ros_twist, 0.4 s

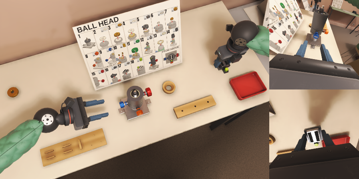R 659 -392 74, -1 1 -100, 8 -100 -1, 51. L 585 148 92, 8 -94 -34, -100 -8 0, 45. Camera 295 99 950, 36 -10 -93, -26 -97 0

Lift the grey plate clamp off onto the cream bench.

right_twist: {linear: {x: 0.016, y: -0.095, z: -0.114}, angular: {x: 0.00, y: 0.00, z: 0.00}}
right_gripper: {position: 0.039}
left_twist: {linear: {x: -0.001, y: -0.001, z: 0.001}, angular: {x: 0.00, y: 0.00, z: 0.00}}
left_gripper: {position: 0.045}
